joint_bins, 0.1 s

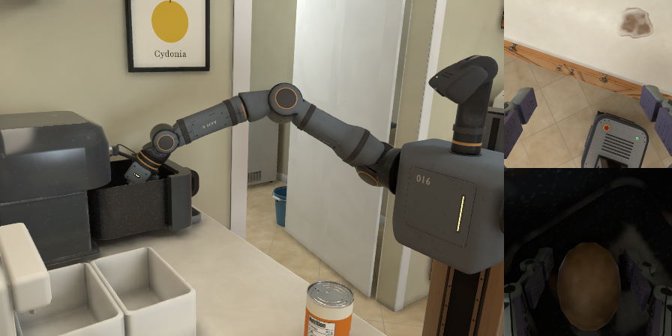R joints -45 142 61 -33 34 19, 672 -565 62, 54 -23 -81, -53 -84 -11, 75. L joints 47 125 141 117 -82 -120, 335 311 208, 51 18 -84, 34 -94 0, 106. Torso joints 582. Camera 999 514 497, -55 -78 -28, -82 57 3

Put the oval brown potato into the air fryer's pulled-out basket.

129 128 128 127 128 128 201 128 128 128 128 128 128 255 128
